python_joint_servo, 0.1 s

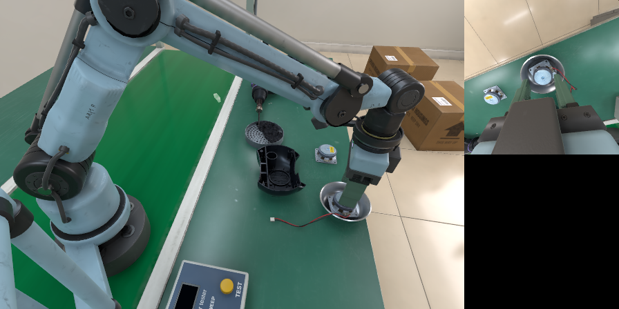R joints 26 39 119 0 90 30, 429 -207 67, 0 0 -100, -83 -56 0, 50. Camera 67 -346 458, 40 61 -68, 83 -55 -1
arm.servo_j([0.450, 0.681, 2.076, 0.001, 1.572, 0.530])
arm.gripper.move(0.050)

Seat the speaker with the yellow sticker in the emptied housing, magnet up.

arm.servo_j([0.385, 0.668, 1.982, 0.001, 1.572, 0.627])
arm.gripper.move(0.053)
